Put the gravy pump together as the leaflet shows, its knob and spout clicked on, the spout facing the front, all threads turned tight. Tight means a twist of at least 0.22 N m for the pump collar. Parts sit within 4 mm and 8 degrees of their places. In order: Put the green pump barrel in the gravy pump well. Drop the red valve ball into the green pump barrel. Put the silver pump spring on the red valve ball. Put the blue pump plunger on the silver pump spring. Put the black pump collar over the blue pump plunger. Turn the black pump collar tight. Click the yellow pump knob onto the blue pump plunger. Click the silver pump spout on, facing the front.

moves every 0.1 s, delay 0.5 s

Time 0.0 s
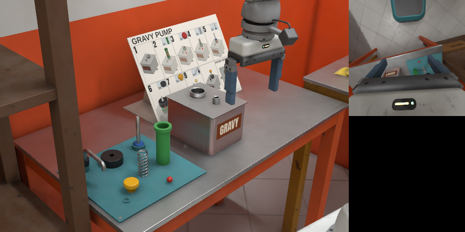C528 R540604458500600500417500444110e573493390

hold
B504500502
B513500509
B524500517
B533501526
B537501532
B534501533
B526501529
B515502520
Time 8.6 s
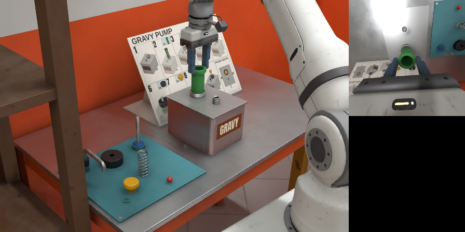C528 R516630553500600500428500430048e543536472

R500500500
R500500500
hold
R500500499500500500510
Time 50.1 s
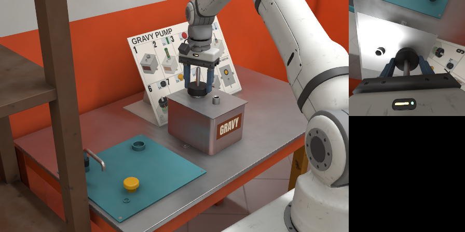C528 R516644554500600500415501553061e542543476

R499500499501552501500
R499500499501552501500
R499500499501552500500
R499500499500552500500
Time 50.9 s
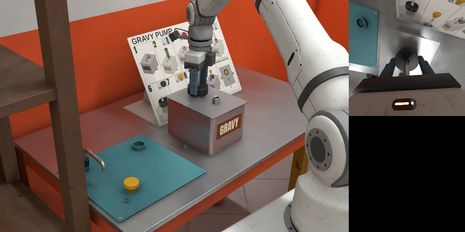C528 R516644553500600500553500585061e542542475

hold
R499499500500500500510
R499499500500500500508
hold
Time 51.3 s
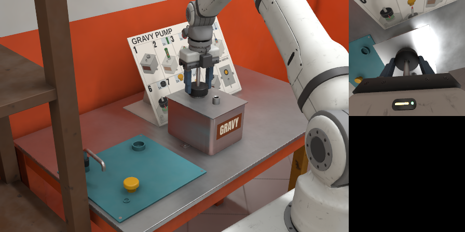C528 R516644553500600500586500550061e542542475

hold
R501500500500491500500
R501500500500471500500
R500500500500455500500
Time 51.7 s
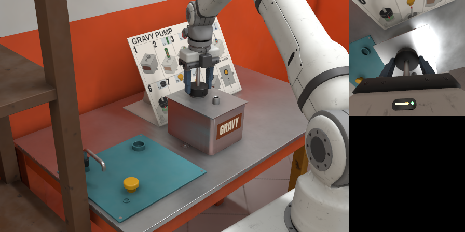C528 R516644553500600500587500549067e542542475

R500500500500449500500
R500500500500448500500
R500499500500448500500
R500499500501449500500
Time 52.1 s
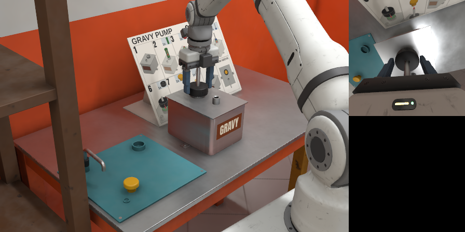C528 R516644553500600500581500558069e542542475

R500500501501449500500
R500500500500448499500
R500500500500448499500
R500499500500448500500
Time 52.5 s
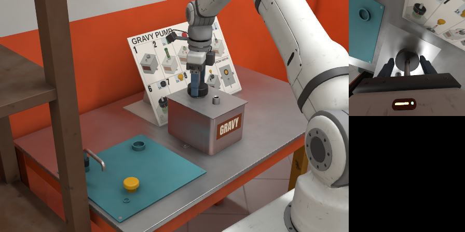C528 R516644553500600500518500598069e542542475

R500499500500448500500
R500500500500448499500
R500500500500448499500
R500500500500448500500
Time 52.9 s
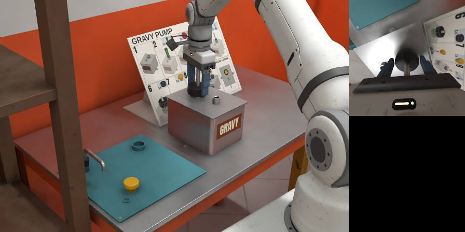C528 R516644553500600500444500583069e542542475

R501500500500449500500
R500500500500449500500
R500499500500448499500
R500499500500448499500
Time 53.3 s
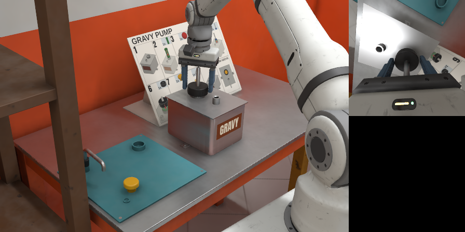C528 R516644553500600500402500519069e542542475

R500500499500448500500
R500500499500448500500
R500500500500448500500
R500500500500448500500
